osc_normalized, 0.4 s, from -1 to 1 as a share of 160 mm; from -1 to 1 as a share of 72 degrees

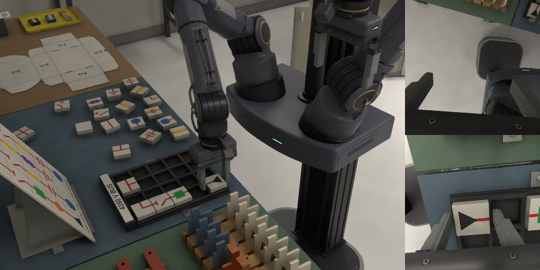R 429 85 33, 0 0 -100, 99 -17 0, 57. L 282 322 394, 0 0 -100, 0 -100 0, 110. Base. Camera 1010 849 850, -48 -66 -57, -80 60 -4

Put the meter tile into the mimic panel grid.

[-0.014, -0.081, 0.156, 0.003, -0.001, -0.038, -0.03, 0.000, 0.000, 0.000, 0.000, 0.000, 0.000, -1.00, 0.000, 0.000, 0.000]
